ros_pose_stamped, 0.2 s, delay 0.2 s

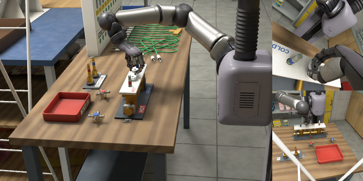R 424 -171 919, -1 0 -100, -90 44 1, 19, tips 13 24 104, 20 56 105, 5 55 104, -8 36 47. Base. Camera 168 1147 1495, 17 -88 -44, -99 -16 -6
pose: {position: {x: 0.4240, y: -0.1713, z: 0.9191}, orientation: {x: 0.527, y: -0.850, z: -0.003, w: 0.002}}
gripper: {position: 0.0190}
thumb: {thumb_x: 0.0126, thumb_y: 0.0240, thumb_z: 0.1039}
index: {index_x: 0.0197, index_y: 0.0556, index_z: 0.1050}
middle: {middle_x: 0.0050, middle_y: 0.0554, middle_z: 0.1042}
ring: {ring_x: -0.0082, ring_y: 0.0360, ring_z: 0.0472}
base: {forward: 0.0000, left: 0.0000, turn_left: 0.000}

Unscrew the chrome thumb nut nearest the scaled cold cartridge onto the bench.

pose: {position: {x: 0.4191, y: -0.1696, z: 0.9377}, orientation: {x: 0.504, y: -0.864, z: -0.003, w: 0.002}}
gripper: {position: 0.0042}
thumb: {thumb_x: 0.0144, thumb_y: 0.0368, thumb_z: 0.1006}
index: {index_x: 0.0187, index_y: 0.0479, index_z: 0.1031}
middle: {middle_x: 0.0050, middle_y: 0.0521, middle_z: 0.1033}
ring: {ring_x: -0.0082, ring_y: 0.0355, ring_z: 0.0476}
base: {forward: 0.0000, left: -0.0001, turn_left: 0.000}
